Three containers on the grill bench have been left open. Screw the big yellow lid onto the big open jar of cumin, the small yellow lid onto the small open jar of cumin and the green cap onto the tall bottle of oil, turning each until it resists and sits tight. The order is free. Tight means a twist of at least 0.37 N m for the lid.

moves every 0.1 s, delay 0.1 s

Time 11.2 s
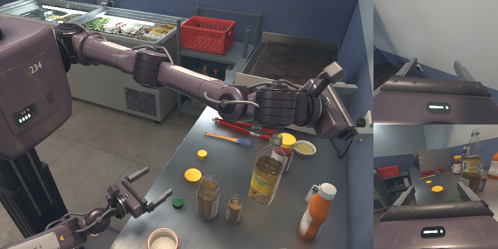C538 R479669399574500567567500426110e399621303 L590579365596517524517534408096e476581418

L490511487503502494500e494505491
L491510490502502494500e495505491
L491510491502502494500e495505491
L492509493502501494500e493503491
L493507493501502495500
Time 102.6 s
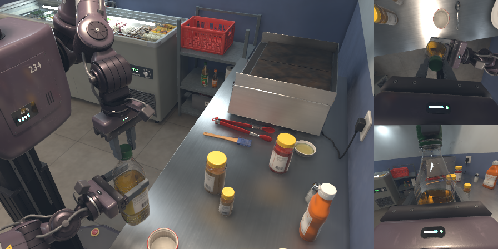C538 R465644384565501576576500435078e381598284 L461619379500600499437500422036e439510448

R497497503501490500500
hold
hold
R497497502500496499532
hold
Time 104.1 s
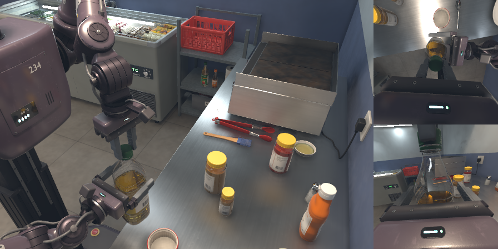C538 R465643385556500583583500444110e382597284 L462620380500600500437500423035e439510448

L516497527500485500500e521508526
L519495530500483500500e523511528
L522495529500482500500e523513526
L529498518500481500500e522514513
L537501506500481500500
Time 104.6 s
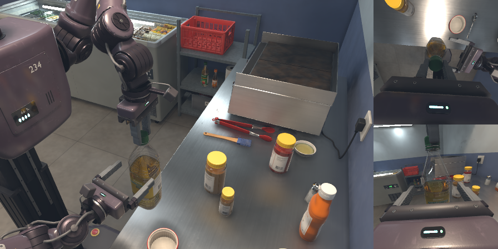C538 R465643385556500583583500444110e382596284 L472619394500600500461500408035e450515463

L545502493500481499500
L549502486500482499500
L548502484500482499500
L544504486500483499500
L534509490500488499500
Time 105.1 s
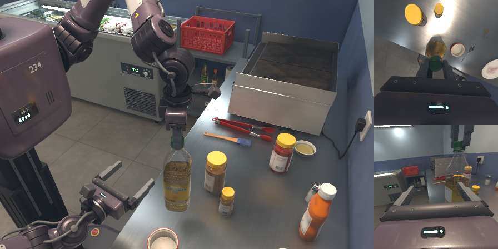C538 R465643385556500583583500444110e382596284 L497621390499600500497500400035e460522454

L522513494499492500500
L510514497499495500500
L502511499
L499505501
hold
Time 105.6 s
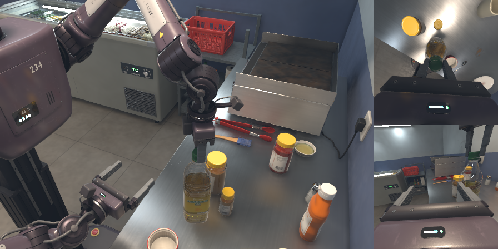C538 R465643385556500583583500444110e382596284 L509629386500600500511500401035e466529447

hold
hold
L499498501
hold
R499499502
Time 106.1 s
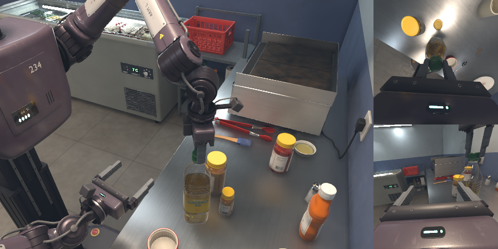C538 R465643385556500583583500444110e382596284 L508630386500600500511500401035e467529447

R499499503
hold
hold
hold
L499500501500498500524
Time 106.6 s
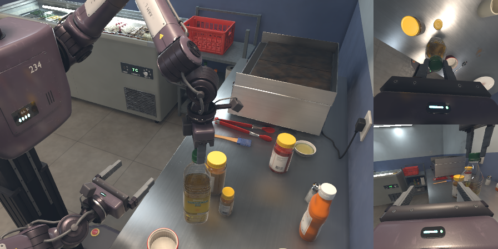C538 R465643385556500583583500444110e382597284 L508630386500600500511500401035e467529447

hold
hold
hold
hold
L499500502
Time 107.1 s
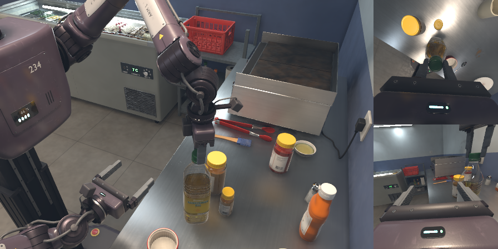C538 R465643385556500583583500444110e382597284 L508630386500600500513500401043e467529446

hold
hold
L499494501499500499500
L499484500496500497500
L496473502493500495500
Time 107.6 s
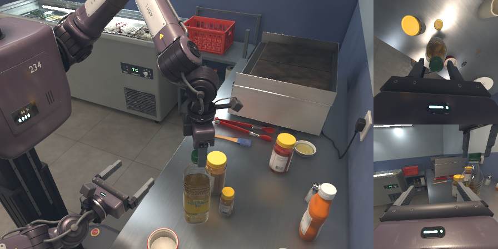C538 R465643385556500583583500444110e382597284 L508629386500600500513499401059e466529447

L490465507490500494500
L481464513490500493500e487490547
L473468518491500493500e492501555
L473475519492500495500e497510551
L480482515494500497500e500512538
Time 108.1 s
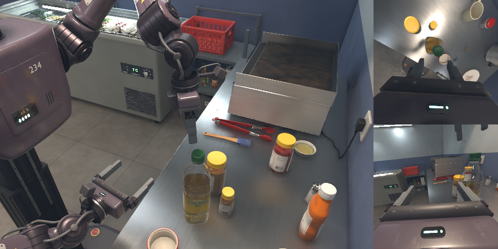C538 R465643385556500583583500444110e382597284 L501612390512598483512482402059e461524470

L488490509497500498500e501510521
L495496503
hold
hold
hold
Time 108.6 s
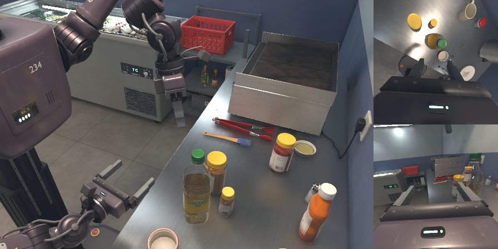C538 R465643385556500583583500444110e382597284 L496607395515596477511475404059e460528482

hold
hold
hold
hold
hold
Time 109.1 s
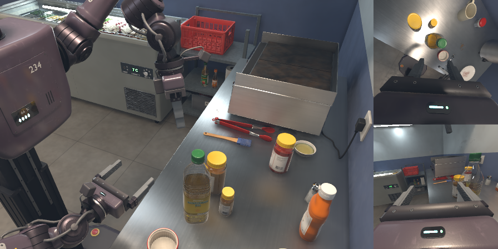C538 R465643385556500583583500444110e382597284 L495607395515596477511475404059e460528482

hold
hold
hold
hold
hold
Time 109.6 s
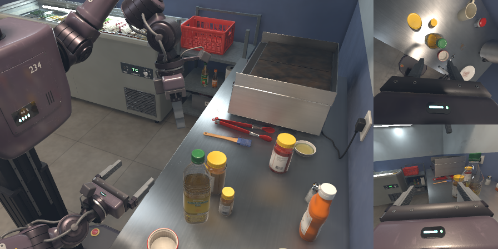C538 R465643385556500583583500444110e382597284 L495607395515596477511476404059e460528482

hold
hold
hold
hold
hold
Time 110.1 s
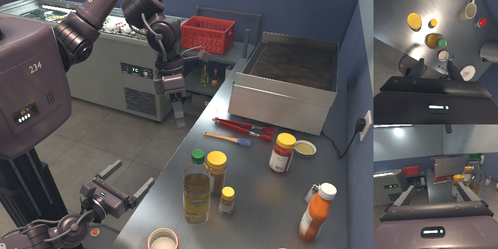C538 R465643385556500583583500444110e382597284 L495607395515596477511476404059e460528482

done
